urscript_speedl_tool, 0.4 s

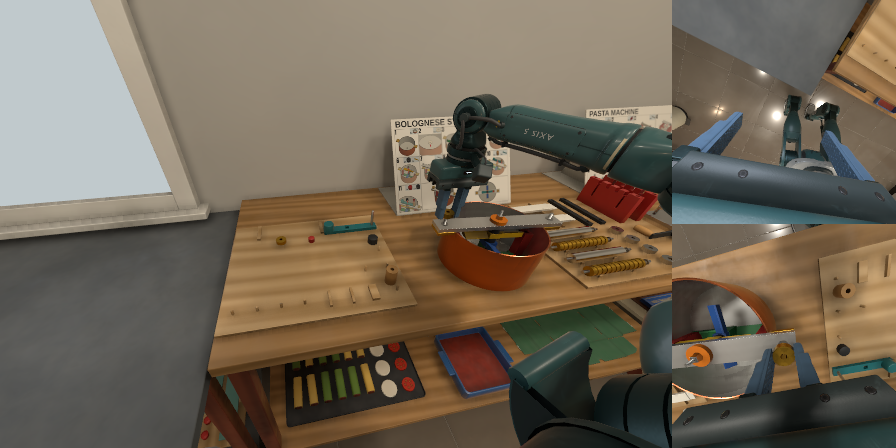R 252 322 488, 0 100 -1, -98 0 -19, 27. L -333 166 50, 0 100 0, 91 0 41, 110. Base. Head -24 36. Camera 477, 0 59 81, 100 0 0

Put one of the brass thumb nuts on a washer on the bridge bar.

speedl(in_tool([0.000, 0.000, 0.030, 0.00, 0.00, 0.00]), a=5) # right
rq_move(216) # right
speedl(in_tool([0.000, 0.000, 0.000, 0.00, 0.00, 0.00]), a=5) # left
rq_move(0) # left
set_base([0.000, 0.000, 0.000])
set_head([0.00, 0.00])
